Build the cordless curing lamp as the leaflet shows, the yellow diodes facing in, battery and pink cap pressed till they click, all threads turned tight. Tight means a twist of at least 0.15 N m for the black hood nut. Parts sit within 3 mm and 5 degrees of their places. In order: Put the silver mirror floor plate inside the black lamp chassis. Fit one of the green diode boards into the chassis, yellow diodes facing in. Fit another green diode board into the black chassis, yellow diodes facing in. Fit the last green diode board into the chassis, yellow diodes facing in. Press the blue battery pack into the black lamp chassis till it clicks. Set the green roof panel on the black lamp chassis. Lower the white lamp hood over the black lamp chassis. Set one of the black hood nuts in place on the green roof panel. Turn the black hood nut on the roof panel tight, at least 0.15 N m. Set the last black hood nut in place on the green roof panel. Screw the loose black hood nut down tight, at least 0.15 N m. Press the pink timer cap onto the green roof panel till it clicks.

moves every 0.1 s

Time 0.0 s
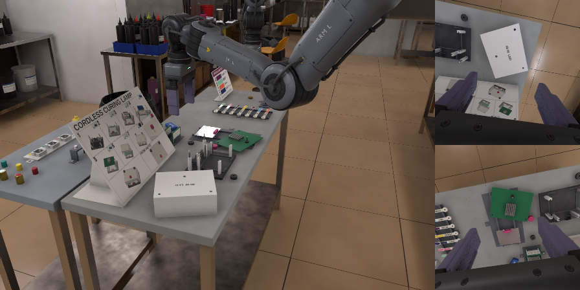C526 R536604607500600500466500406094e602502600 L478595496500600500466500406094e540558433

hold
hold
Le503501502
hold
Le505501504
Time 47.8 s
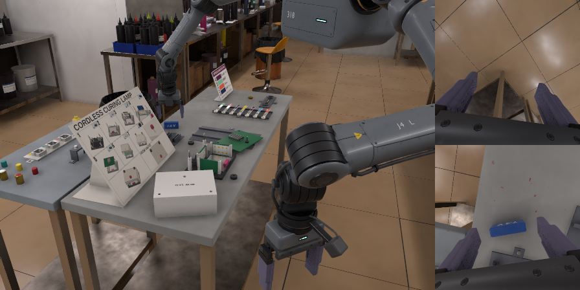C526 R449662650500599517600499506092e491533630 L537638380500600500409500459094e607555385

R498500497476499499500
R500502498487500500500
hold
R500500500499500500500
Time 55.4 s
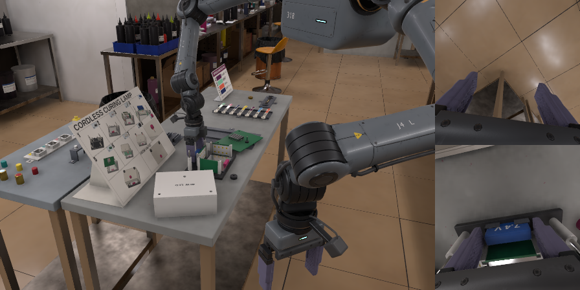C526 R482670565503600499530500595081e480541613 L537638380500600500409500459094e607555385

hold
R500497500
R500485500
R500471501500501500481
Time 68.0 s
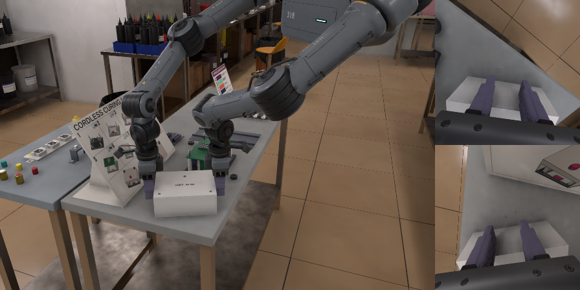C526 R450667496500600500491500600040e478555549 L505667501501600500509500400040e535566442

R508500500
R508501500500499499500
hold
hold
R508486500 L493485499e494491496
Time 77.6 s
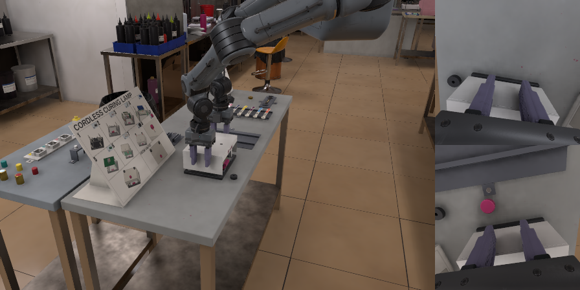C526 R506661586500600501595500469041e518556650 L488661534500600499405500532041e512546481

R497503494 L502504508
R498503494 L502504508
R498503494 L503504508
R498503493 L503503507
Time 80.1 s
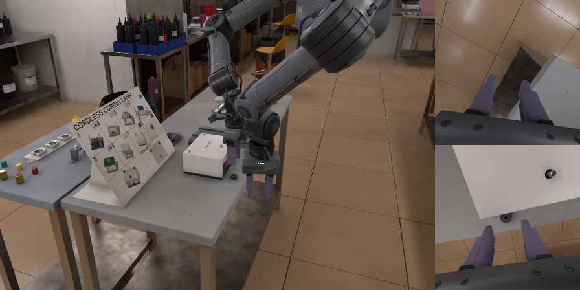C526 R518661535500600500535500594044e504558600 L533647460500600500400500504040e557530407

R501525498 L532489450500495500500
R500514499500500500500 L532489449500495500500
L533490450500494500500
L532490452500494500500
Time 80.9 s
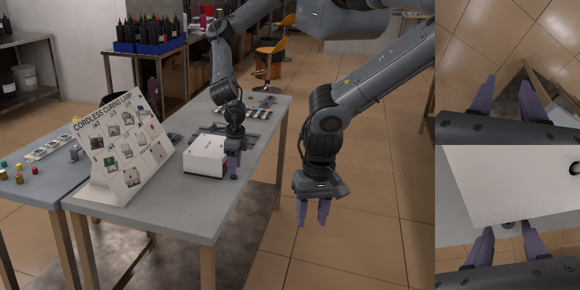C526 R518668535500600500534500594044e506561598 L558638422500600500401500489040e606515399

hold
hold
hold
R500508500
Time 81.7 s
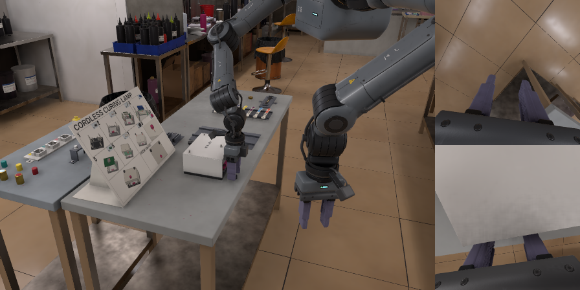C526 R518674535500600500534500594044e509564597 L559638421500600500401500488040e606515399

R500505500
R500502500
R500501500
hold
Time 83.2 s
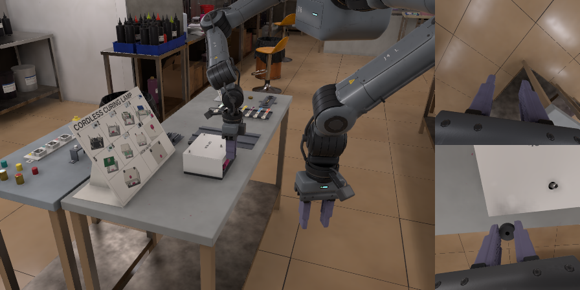C526 R514653536499600500519500598024e501554602 L559638421500600500401500488040e607515399

R482482504501461500500
R482489505500456499500
R480493506500454499500
R478494506500454500500
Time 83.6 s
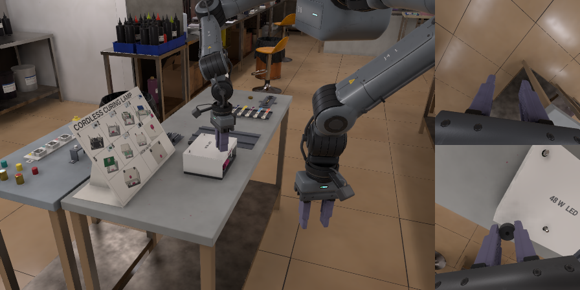C526 R506648538500600500454500589024e496543602 L558638421500600500401500488040e607515399

R477494505500454500500
R477495505500453500500
R477495506500453500500e494477496
R477495506500454500500e494474495
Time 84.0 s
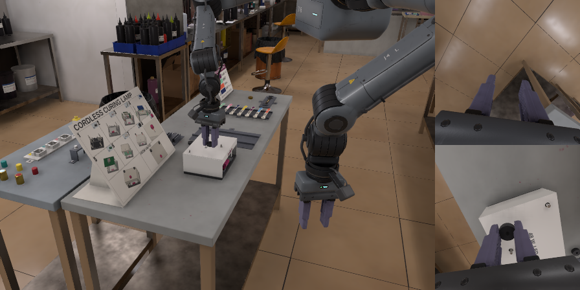C526 R495645541500600500407500537024e493534600 L559638421500600500401500488040e607515399

R476495506499453500500e495477495
R477495506500453500500e498488502
R477495507500453500500e499492503 Le501502499
R477496506500454500500e499494505
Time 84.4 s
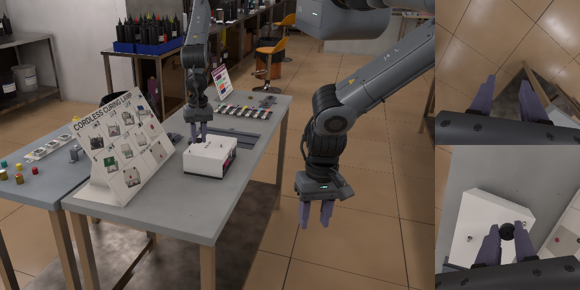C526 R485644544500600500405500467024e492527600 L558638421500600500401500488040e607515399

R478496506500455500500e499498504
R480496505500458500500e499497501
R486501503500467500500
R493505502500477500500
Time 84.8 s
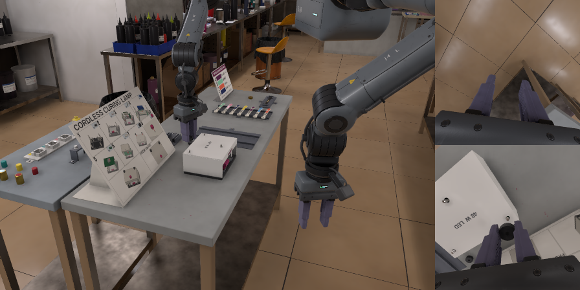C526 R478643546500600500434500425024e492525600 L558638421500600500401500488040e607515400

R499504501500488500500
R500501500
hold
hold
R501508500
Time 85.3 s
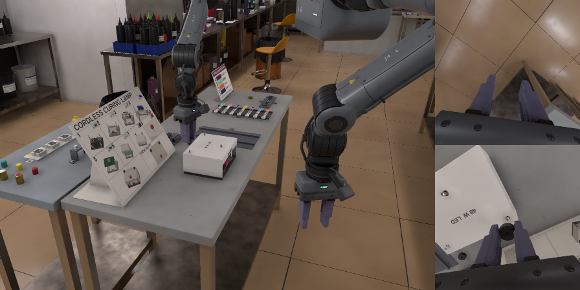C526 R477644546500600500442500418024e492525599 L558638421500600500401500488040e607515400

R501516500
R501518500
R500515500
R500511500
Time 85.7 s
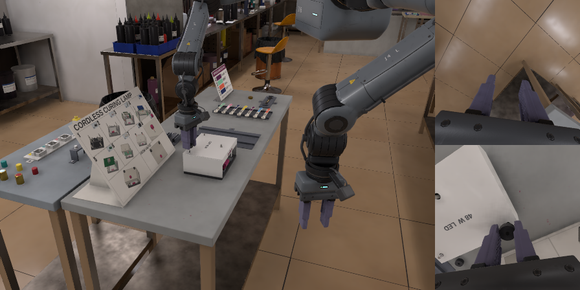C526 R478651546500600500442500418024e493530597 L559638421500600500401500488040e607515400

R500507500
R500505500
R500504500
R500503500
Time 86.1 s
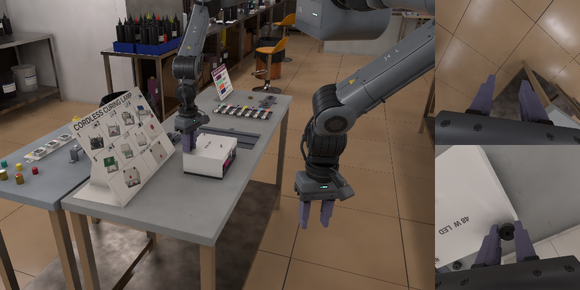C526 R478653546500600500442500418024e493532597 L558638421500600500401500488040e607515400

R500502500
hold
hold
R500502500500524500500
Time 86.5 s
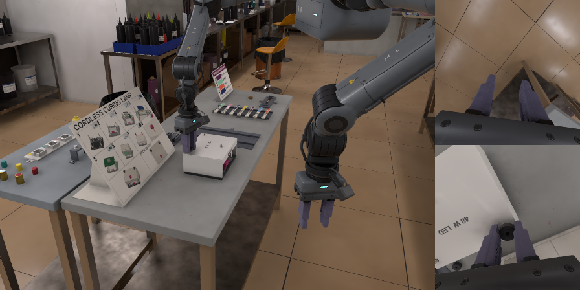C526 R478653546500600500442500418024e493532597 L558638421500600500401500488040e607515400

R500502500500548500500
R500502500500557500500
R500502500500558500500
R500502500500559500500
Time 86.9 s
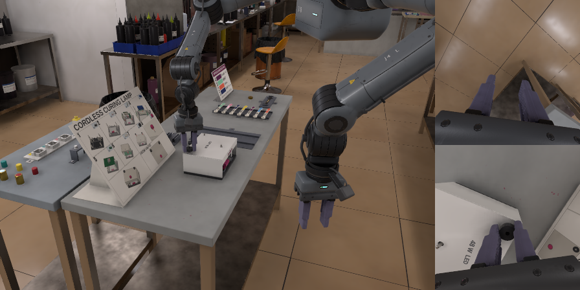C526 R478654546500600500401500483024e495539602 L558638421500600500401500488040e607515400

R500502500500559500500
R500502500500559500500
R500502500500559500500
R500502500500558500500
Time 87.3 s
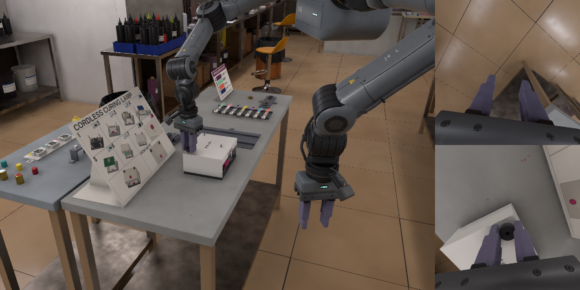C526 R478654546500600500425500566024e498547605 L558638421500600500401500488040e607515400

R500502500500558500500
R500502500500559500500
R500502500500559500500
R500502500500559500500
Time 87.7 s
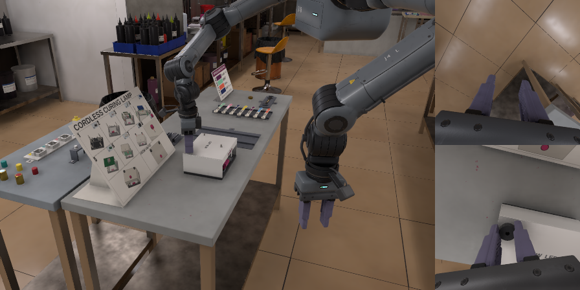C526 R478654546500600500503500600024e501554608 L558638421500600500401500488040e607515400

R500502500500559500500
R500502500500559500500
R500502500500558500500
R500501500500558500500
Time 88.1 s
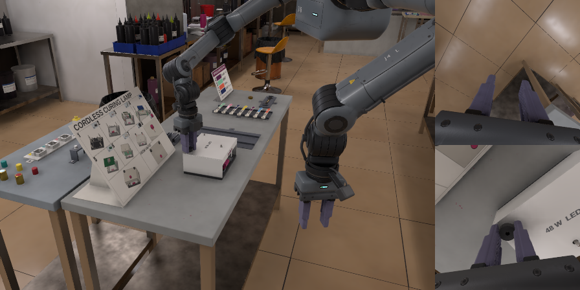C526 R478654546500600500579500561024e505560609 L558638421500600500401500488040e607515400

R500501500500559500500
R500501500500559500500
R500501500500559500500
R500501500500558500500e508510499
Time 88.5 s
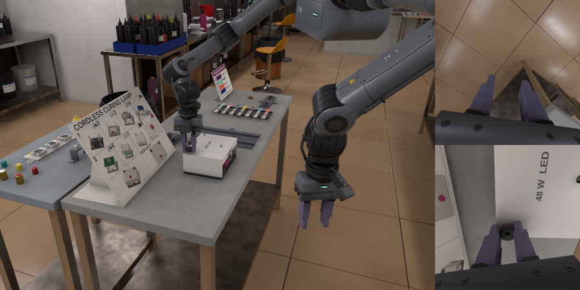C526 R478654546500600500599500489024e510566609 L558638421500600500401500488040e607515400

R500501500500558500500
R500501500500559500500
R500501500500559500500
R500501500500558500500
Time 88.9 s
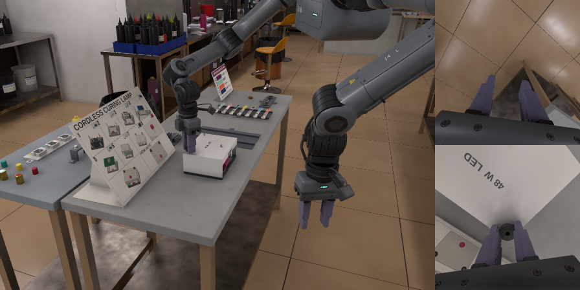C526 R478654546500600500554500416023e514571608 L558638421500600500401500488040e607515400

R500501500500558500500
R500501500500559500500
R500501500500557500500
R500501500500547500500
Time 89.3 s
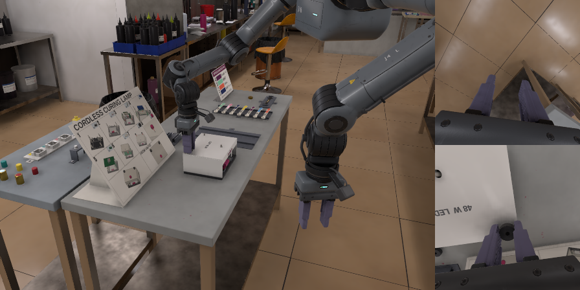C526 R478654546500600500461500408023e519576605 L558638421500600500401500488040e607515400

R500501500500536500500
R499501499500531501500e516512492
R499501499500528501512e529521484
R500501500500523500500e530520482
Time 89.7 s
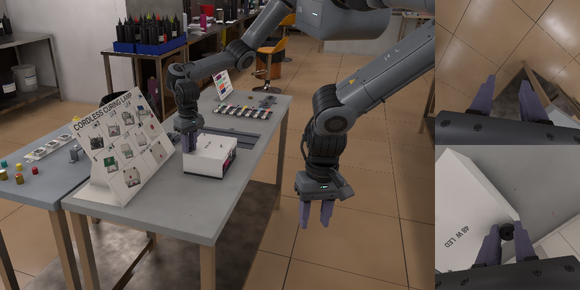C526 R478654546500600500422500437023e526582601 L559638421500600500401500488040e607515400

R500501500500516500500e522514487
R500501501500508500500
hold
hold
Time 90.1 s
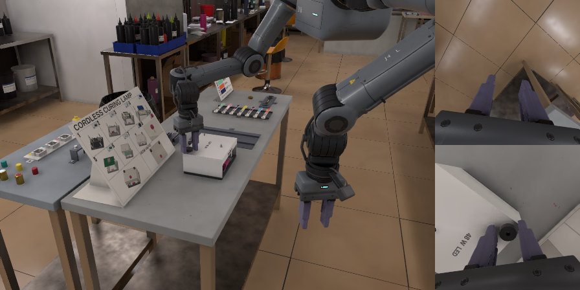C526 R478654546500600500414500450035e532585597 L559638421500600500401500488040e607515400

hold
hold
hold
R500500500500477500500e497498503
R500500500500454500500
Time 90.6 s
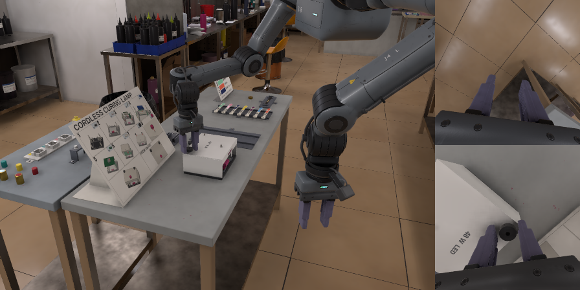C526 R478654546500600500416500446035e531585598 L558638421500600500401500488040e607515400

R499500500500446500500
R499500500500445500500
R500500500500445500500
R501500500500445500500
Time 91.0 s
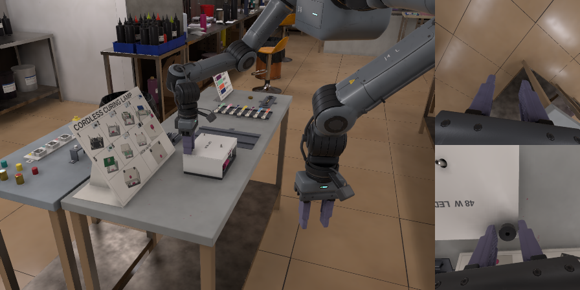C526 R478654546499600500493500400035e525581603 L559638421500600500401500488040e607515400

R500500500500445499500
R500500500500445499500
R499499500500445500500
R500500500500445500500
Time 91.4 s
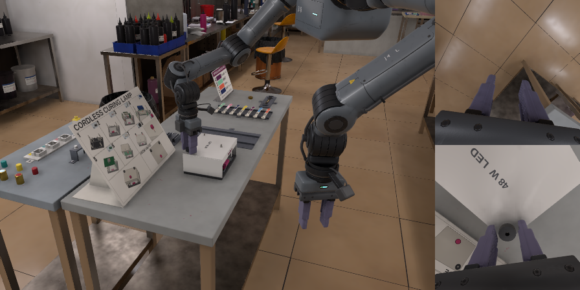C526 R477654546500600500570500428035e519576606 L558638421500600500401500488040e607515400

R500500500500445500500
R500500500500445500500
R500500500500446500500
R500500499500445500500
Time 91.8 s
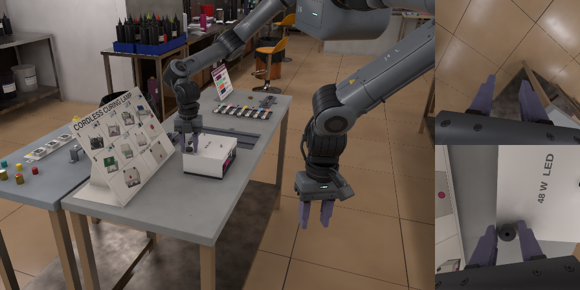C526 R478654546500600500600500504035e514571608 L558638421500600500401500488040e607515400

R500500500500445500500
R500499500500445500500
R500500500500445500500
R500500500500445500500
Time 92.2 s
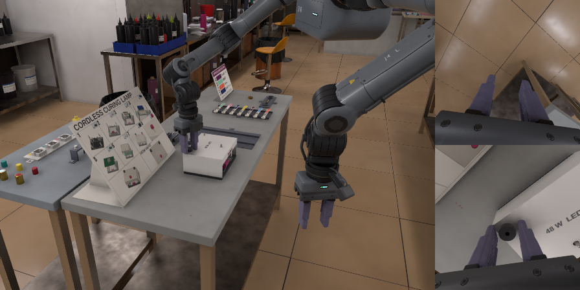C526 R478654546500600500571500570035e510566609 L558638421500600500401500488040e607515400

R500500500500445500500
R500500500500446500500
R500500500500445500500
R500500500500445500500
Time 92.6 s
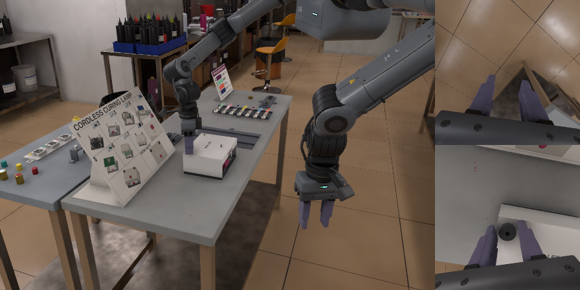C526 R478654546500600500485500599035e506561609 L558638421500600500401500488040e607515400

R500499500500445500500
R500499500500445500500
R500500500500445500500
R500500500500446500500
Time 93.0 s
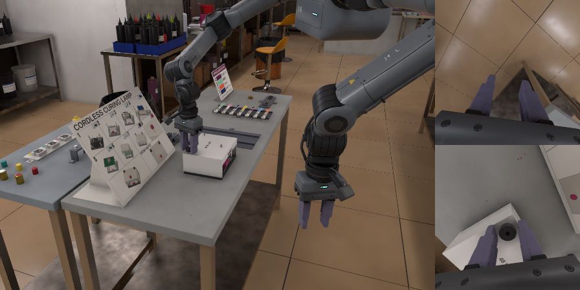C526 R478654546500600500422500563035e502555608 L558638421500600500401500488040e607515400

R500500500500446500500
R500500500500445500500
R500500499500445500500
R500500499500445500482
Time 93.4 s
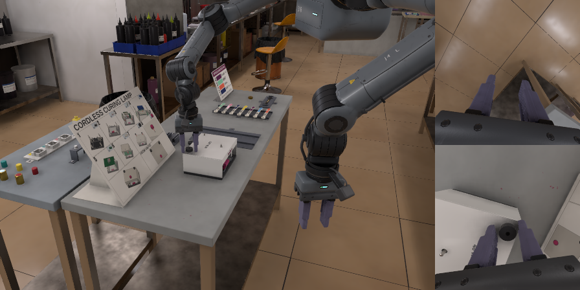C526 R478654546500600500403500474035e499548606 L558638421500600500401500488040e607515400

R500500500500445500500
R500500501500449500500
R500499500500469500500
R500499499500489500500
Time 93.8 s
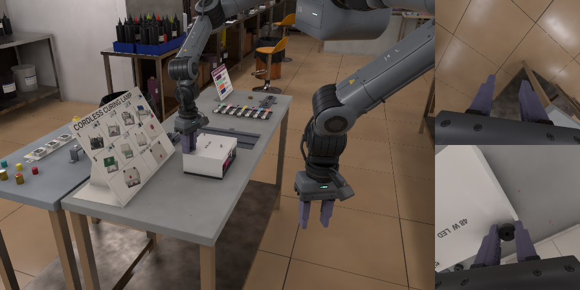C526 R477654546500600500441500419025e496542604 L558638421500600500401500488040e607515400

hold
hold
R501500500500500500492
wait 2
R501500500500525499500
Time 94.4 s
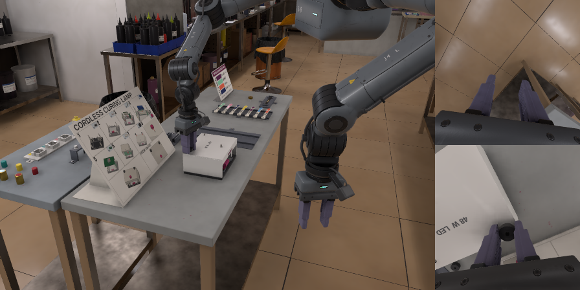C526 R477654546500600500439500421025e496542604 L558638421500600500401500488040e607515400

R501500500500549499500
R501500500500557500500
R500500500500558500500
R500500500500558499500
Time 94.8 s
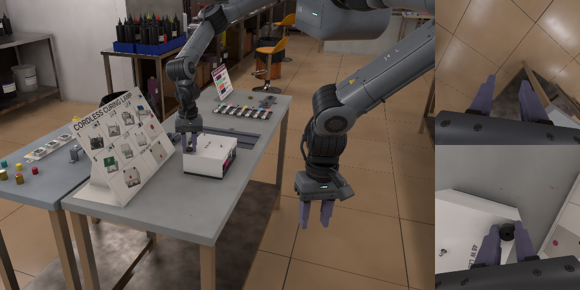C526 R478654546500600500400500495025e499549606 L559638421500600500401500488040e607515400

R500500500500558499500
R500500500500558500500
R500500500500558500500
R500500500500558500500
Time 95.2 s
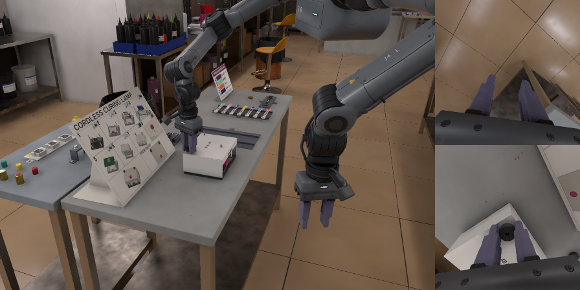C526 R478654546500600500433500574025e502556608 L559638421500600500401500488040e607515400

R500500500500558500500
R500500500499558500500
R500500500499557500500
R500500500500557500500
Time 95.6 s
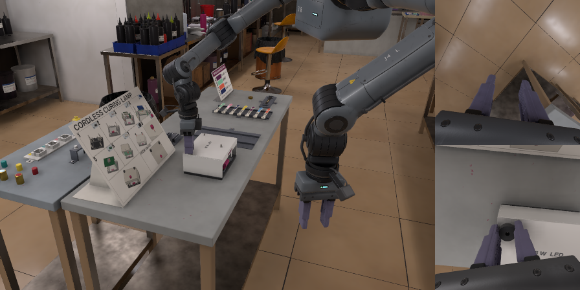C526 R478654546500600500514500599025e507562609 L559638421500600500401500488040e607515400

R500500500500558500500
R500500500500558500500
R500500500500558500500
R500500500500558500500
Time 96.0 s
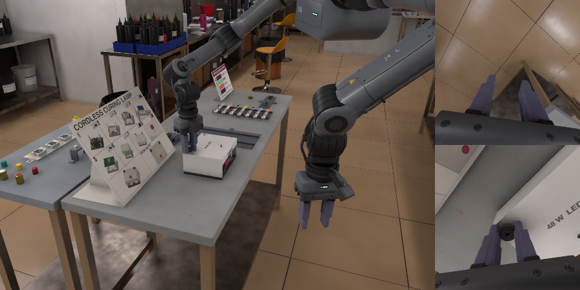C526 R478654546500600500586500551025e511567608 L559638421500600500401500488040e607515400

R500500500500557500500
R500500500500557500500
R500500500500558500500
R500500500500558500500
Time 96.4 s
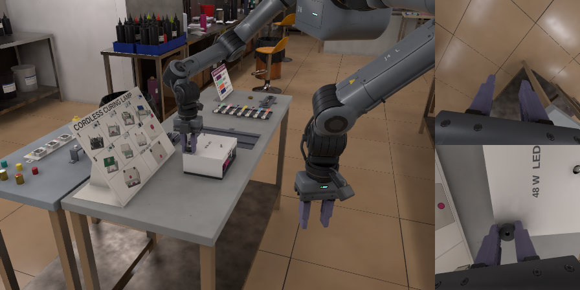C526 R477654546500600500594500467025e515572607 L559638421500600500401500488040e607515400

R500500500500558500500
R500500500500558500500
R500500500500558500500
R500500500500557500500
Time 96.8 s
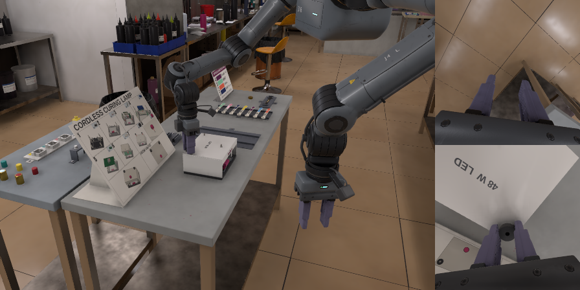C526 R477654546500600500534500406025e520577605 L558638421500600500401500488040e607515400

R501500500500557500500e517513492
R501500500500558500500
R500499499500558500500e521515487
R500499498500557501500e535521479
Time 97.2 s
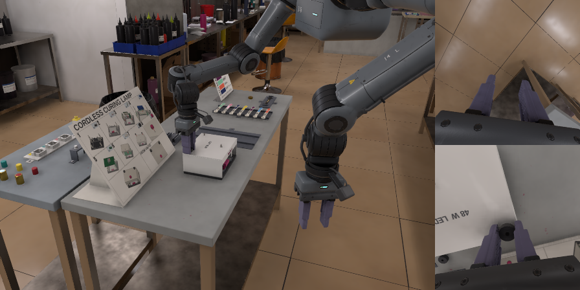C526 R477655546500600500449500414025e528583600 L559638421500600500401500488040e607515400

R500500498500554500510e545523477
R501500500500540500500e537516485
R501500500500522500500
R501500500500509500500
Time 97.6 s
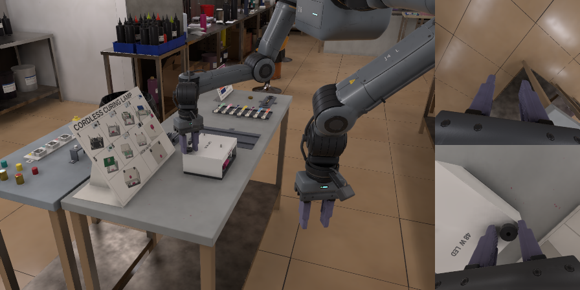C526 R478655546500600501414500450035e542590594 L559638421500600500401500488040e607515400

hold
hold
hold
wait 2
R500500500500477500500e498499500
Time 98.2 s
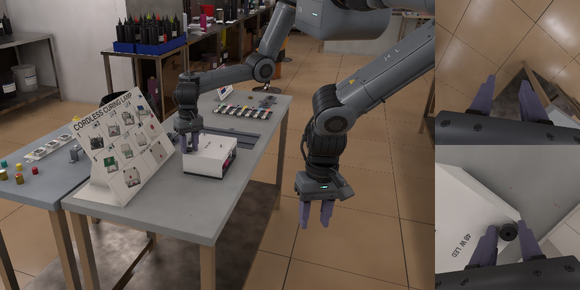C526 R478655546500600500413500450035e543590593 L558638421500600500401500488040e607515400

R500500500500453500500e495498501
R500499500500445500500e495498501
R500499500500445500500e496498500
R500500500500445499500e498499500
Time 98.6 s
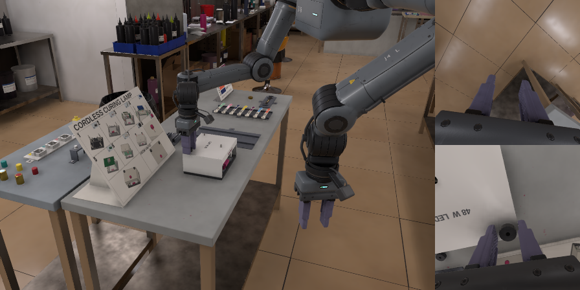C526 R478654546499600500473500404035e541589594 L558638421500600500401500488040e607515400

R500501500500445499500e499500500
R500500500500445500500e500500500
R500500500500446500500e501501500
R500500500500445500500e501500500
